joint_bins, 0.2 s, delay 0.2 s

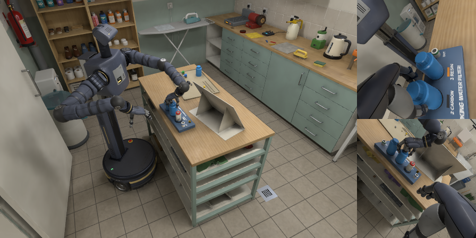R joints 126 89 -116 111 115 -68 -36, 432 -363 1093, 0 0 -100, 56 83 0, 96, tips 15 -12 123, 21 106 124, 4 106 125, -13 107 122, -28 104 102. L joints 85 -4 -95 43 113 -113 -141, 515 2 967, -2 -1 -100, 98 -20 -2, 49, tips 16 -14 124, 24 -78 125, 6 -78 125, -10 -43 56, -22 -42 51. Torso joints 729. Base. Camera 994 -1260 1930, -26 73 -63, 96 29 -5

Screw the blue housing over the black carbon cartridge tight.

128 128 128 128 128 128 128 255 128 128 128 128 128 128 128 128 128 128 128 128 128 128 128 128 128 128 128 128 128 128 151 128 133 128 128 124 128 128 124 128 128 128 128 128 128 128 128 128 128 128
